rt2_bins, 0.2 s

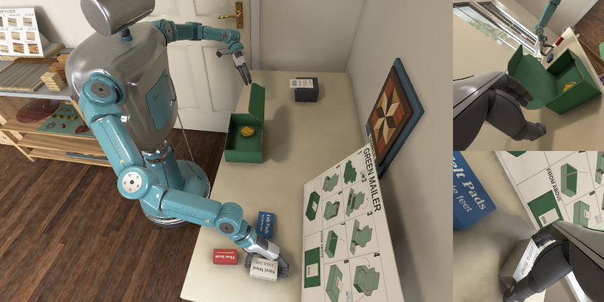R 652 -522 760, 0 -34 -94, 100 2 -1, 90, tips 16 -5 125, 21 98 126, 4 101 126. L 466 237 918, 34 -25 -91, -37 85 -37, 46, tips 15 -16 125, 21 -78 125, 4 -78 126. Base. Camera 665 -751 1561, -22 63 -74, 97 23 -10

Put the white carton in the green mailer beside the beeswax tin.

0 128 128 128 128 128 128 35 127 130 128 128 126 128 128 126 128 128 128 128 128 128 128 132 128 128 128 128 128 128 128 128 128 128 128 128
